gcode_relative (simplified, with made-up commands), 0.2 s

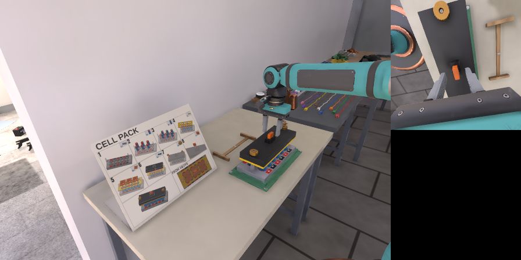R 553 -95 158, 0 1 -100, 99 15 0, 45. Base. Camera 93 638 605, 71 -53 -46, -62 -78 -5

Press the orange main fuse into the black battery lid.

G91 G1 X-2.2 Y-1.2 Z32.6 A0.0 B0.0 C0.0 S53.8
